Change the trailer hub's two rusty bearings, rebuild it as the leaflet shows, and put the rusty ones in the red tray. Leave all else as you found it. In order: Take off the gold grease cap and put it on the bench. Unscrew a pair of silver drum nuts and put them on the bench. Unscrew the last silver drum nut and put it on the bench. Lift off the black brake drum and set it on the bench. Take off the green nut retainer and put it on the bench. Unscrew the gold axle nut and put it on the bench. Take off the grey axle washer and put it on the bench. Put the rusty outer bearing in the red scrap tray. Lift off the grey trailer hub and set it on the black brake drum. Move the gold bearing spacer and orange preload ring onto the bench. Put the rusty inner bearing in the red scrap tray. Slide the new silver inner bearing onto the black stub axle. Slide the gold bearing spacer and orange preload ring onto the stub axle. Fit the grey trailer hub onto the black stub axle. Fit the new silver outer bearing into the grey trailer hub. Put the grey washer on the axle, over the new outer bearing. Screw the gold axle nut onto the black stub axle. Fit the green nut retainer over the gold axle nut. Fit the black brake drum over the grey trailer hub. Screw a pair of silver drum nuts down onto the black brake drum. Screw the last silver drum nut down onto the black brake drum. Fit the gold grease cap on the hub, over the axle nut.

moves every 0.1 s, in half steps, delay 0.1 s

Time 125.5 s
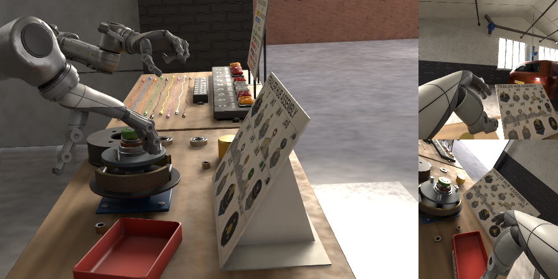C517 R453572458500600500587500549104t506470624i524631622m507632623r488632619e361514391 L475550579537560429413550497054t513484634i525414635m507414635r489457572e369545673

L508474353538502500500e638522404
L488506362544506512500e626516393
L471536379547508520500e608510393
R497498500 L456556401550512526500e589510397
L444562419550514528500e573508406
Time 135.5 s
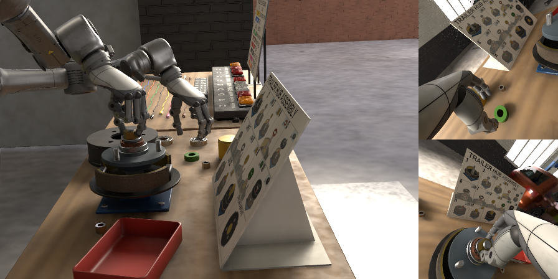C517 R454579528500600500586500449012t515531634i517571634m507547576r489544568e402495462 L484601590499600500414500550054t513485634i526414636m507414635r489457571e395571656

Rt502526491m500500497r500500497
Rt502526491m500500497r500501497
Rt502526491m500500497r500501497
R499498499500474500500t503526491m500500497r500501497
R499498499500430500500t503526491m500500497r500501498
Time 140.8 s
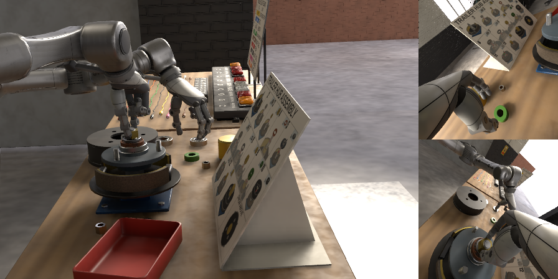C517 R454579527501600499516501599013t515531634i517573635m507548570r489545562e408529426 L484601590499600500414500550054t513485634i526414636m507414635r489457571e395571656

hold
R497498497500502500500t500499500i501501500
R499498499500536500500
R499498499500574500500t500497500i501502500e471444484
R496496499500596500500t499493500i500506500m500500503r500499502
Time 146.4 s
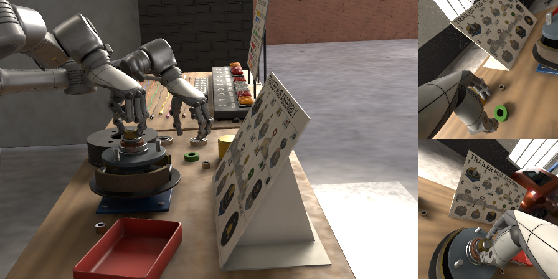C517 R453579527500600501587501450015t515529635i516574636m507546580r489543571e412513453 L484601590499600500414499550054t513485634i526414636m507414635r489457571e395571656

R499498499500468500500t501512497i501488497m500500497r500500497
R497498497500422500500t501516496i501487497m500500496
R497498497500392500500t501514496i502487497r500500497e485534397
R497498497501382499500t501515496i502486496m500500497r500500497
R497498497503380500500t501514496m500500497r500500497
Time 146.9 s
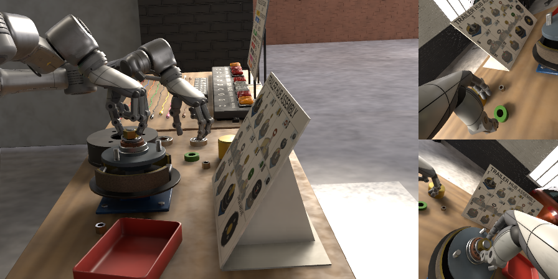C517 R453578527499600499600500491013t515530634i516572635m507547576r489543568e410516442 L484601590499600500414500550054t513485634i526414636m507414635r489457571e395571656

R497498497501380501500t501514496m500500497r500500497e478538419
R497498497501386501500t501513496m500500497r500501497
R496498499503392500500t501513496m500500497r500501497
R496498499504396501500t500513497m500500497r500501497
R496496499503398503500t500512497m500500497e528568508
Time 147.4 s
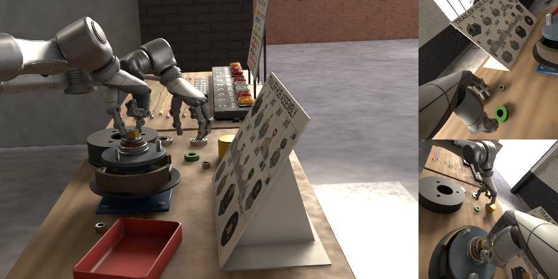C517 R454579527500600498560501580012t515531634i516573635m507547572r489544563e406524424 L484601590499600500414500550054t513485634i526414636m507414635r489457571e395571656

R496496499503406503500t500509498i502489498
R496498499501438501500t500502499i501497499m500500501r500500501
R496498499500474500500t500499500i500501500m500500502
hold
R496498499500508500500t500499500
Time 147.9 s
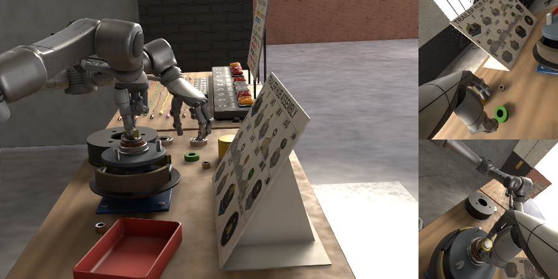C517 R454578527500600500501500600014t515530634i516574635m507547570r489545562e411536427 L484601590499600500414499550054t513485634i526414636m507414635r489457571e395571656

R499498499500546500500t500499500i500500499
R499498499499584501500t499496500i500503500
R497498497500604500500t499494500i500506500m500500502r500499503
R496498499501608499500t499494500m500500506r500499506
R496498499501610499500m500500507r500499506
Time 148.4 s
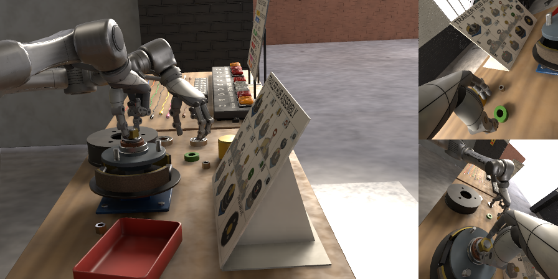C517 R454578527499600499547502588020t515526634i516578635m507547571r489544563e407528424 L484601590499600500414499550054t513485634i526414636m507414635r489457571e395571656

R497498500500616497500i501499500m500500506r500500505
R499498501500618497500r500500503e522464573
R499498501500620497500t500501500i500499500m500500502r500500502
R499496501497620497500t501504500i500497500
R497496500497618497500t501508500i500494500e521466617
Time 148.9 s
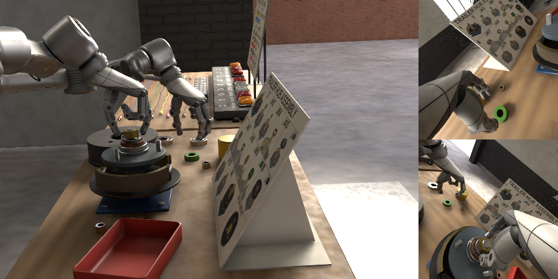C517 R453579527498600501600501507024t514523634i517579635m507547579r489543571e410520436 L484601590499600500414499550054t513485634i526414636m507414635r489457571e395571656

R499496499497586497500t501506500i500490500
R499498499497542497500i500495500
R498498496497512500500t500499500i500499500
Rt500505499i501496499
R497498497500468500500t501511497i501490497m500500497r500500497
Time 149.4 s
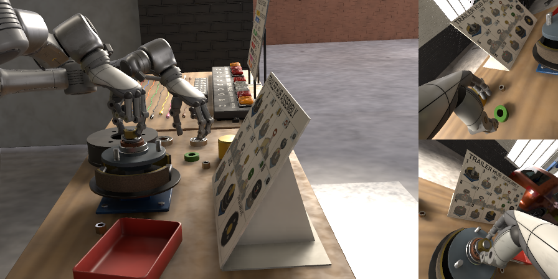C517 R453578527500600500586500449015t515528634i516573636m507547580r489543571e412515453 L484601590499600500414499550054t513485634i526414636m507414635r489457571e395571656

R499498499500424500500t501514496i502487496
R497498497501392499500t501512497i502487496m500500496r500500497e485532400
R497498497501382499500t501513497i502486496m500500497r500500497
R497496497501380499500t501512497m500500497r500500497
R496498499501380501500t500512497m500500497r500500497e477540420
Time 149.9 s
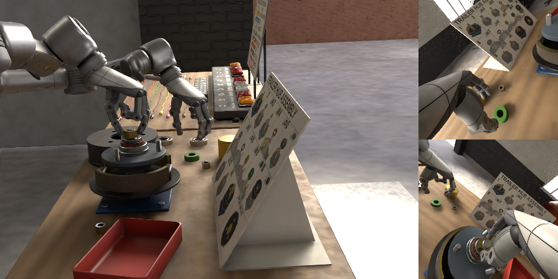C517 R453578527500600499599500512013t515530633i517572635m507547576r489543567e410520436 L484601590499600500414500550054t513485634i526414636m507414635r489457571e395571656

R497498497503384500500t500511497m500500497r500501497
R496496499504388501500t500511498i502486497m500500497r500501497
R497496500504392501500t500511498m500500497r500501497
R497496500503392503500t500511497m500500497e532568516
R496498499501408501500t500506498i502491498m500500499
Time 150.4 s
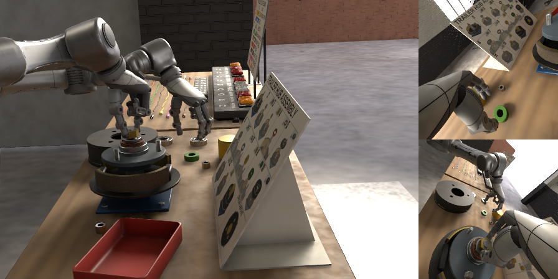C517 R454578527500600499543501590013t515531634i516573635m507547571r489545562e407528424 L484601590499600500414500550054t513485634i526414636m507414635r489457571e395571656

R496498499501444501500t500501499i500499499m500500501r500500501
Rt500499500i500501500m500500502
Ri500501500
R496498499500500500500i500501500
Rt500499500i500501500
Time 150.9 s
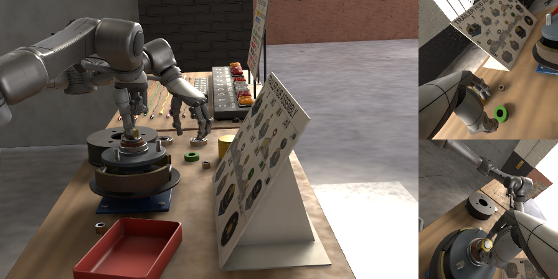C517 R453578527500600500501500600015t515529634i516575635m507547571r489545563e411537427 L484601590499600500414500550054t513485634i526414636m507414635r489457571e395571656

Rt499496500i500504500
Rt499493500m500500504r500499504
Rm500500506r500499506
Rm499500507r500499506
R499500499r500500505
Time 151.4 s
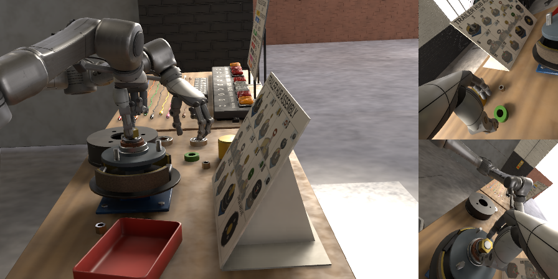C517 R453578527500600500501500600023t514524634i516579635m507547575r490544566e411537427 L484601590499600500414499550054t513485634i526414636m507414635r489457571e395571656

hold
Rm500500502
hold
R499498499500504500500
R499498499500534500500
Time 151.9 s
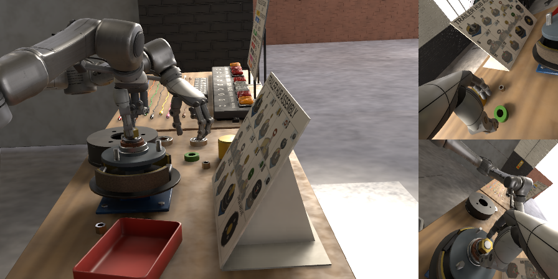C517 R454578527500600500501500600024t514522634i516580635m507546580r489544571e411537428 L484601590499600500414499550054t513485634i526414636m507414635r489457571e395571656

R499498499500574500500m500501500
R496496499501600499500
R494496497501606499500
R496498499501608499500
R499498501500614497500
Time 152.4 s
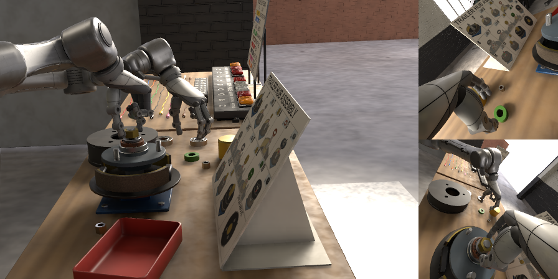C517 R454578527499600499559501581025t514522634i516580635m507547580r489544571e407529424 L484601590499600500414500550054t513485634i526414636m507414635r489457571e395571656

R497498503500618497500
R497496503500618497500e525462587
R497498500499618499500t500502500i500497500
R497496500497618497500t501505501i500493500
R497496500497598497500t501509501i500490500e518474600
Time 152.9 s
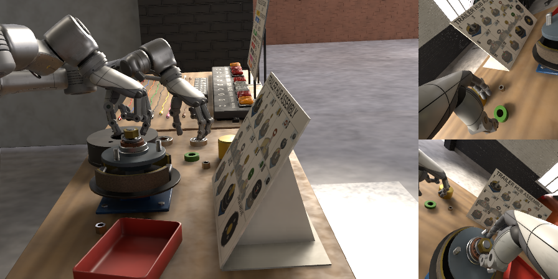C517 R454579527499600501598501482023t514523634i516578635m507547580r489544571e411521440 L484601590499600500414499550054t513485634i526414636m507414635r489457571e395571656

R497496500496556499500t501506500i500495500
R497498497497520500500t501505500i500495500
Rt500504499i501495499
R498498496499480499500t501509497i502489497m500500497r500500498
R499498499500436500500t501515496i502485496r500500497
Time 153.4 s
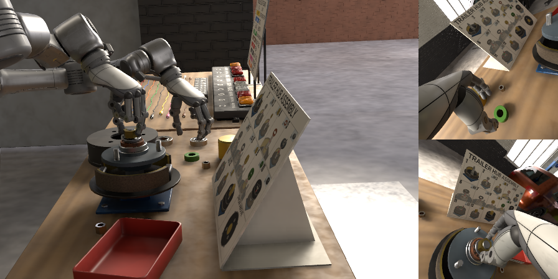C517 R454578527500600500587500450015t515529635i516572636m507547580r489544571e413517453 L484601590499600500414499550054t513485634i526414636m507414635r489457571e395571656

R499498499500400500500t501514496m500500496r500500497e486530407
R497496497500384500500t501514497i502485496m500500497r500500497
R497498497501380499500t501514496m500500497r500500497
R497498497503380500500t501514497m500500497r500500497e475540413
R497498497503382500500t501514497m500500497r500500497
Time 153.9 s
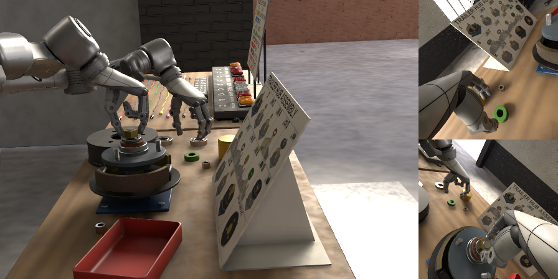C517 R454578527500600499593500537013t515530634i516571636m507547574r490544566e410524433 L484601590499600500414500550054t513485634i526414636m507414635r489457571e395571656

R497498497503388503500t501513497m500500497r500501497
R497498497503392503500t501513497m500500497r500501497
R499498499503392503500t500512497m500500497e524562509
R496498499503398500500t500509498i501488497
R496498499503432503500t500503499i500496499m500500501r500500501
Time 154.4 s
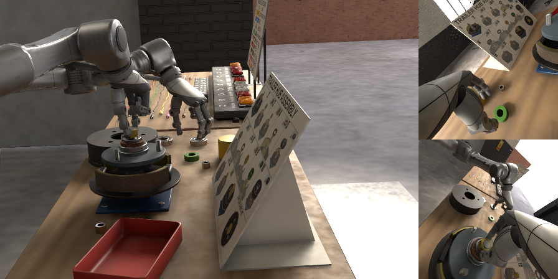C517 R454578527501600499522501598013t515530634i516572636m507547570r489545562e408532425 L484601590499600500414500550054t513485634i526414636m507414635r489457571e395571656

R496498499501472501500t500500499i500501500m500500502
R496498499500494503500t500499500
R496496499499504501500i501501500
R499498499499542501500t500499500
R499498499500586500500t499497500i500502500
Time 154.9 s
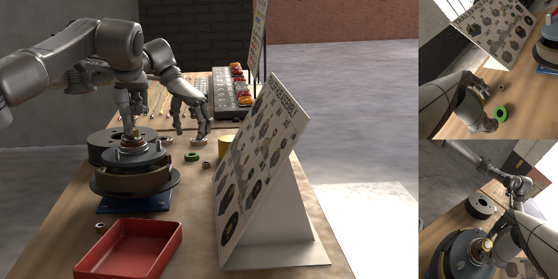C517 R454578527500600500502500600016t515529634i516575636m507547571r489545563e411538427 L484601590499600500414500550054t513485634i526414636m507414635r489457571e395571656

R494498497501608499500t499494500i500506500m500500503r500499503
R493496499501612499500m500500506r500499505
R497498500501614499500m500500506r500499506
R499500501500618497500i500500499m500500505r500500505
R499498501500620497500i500499500m500500503
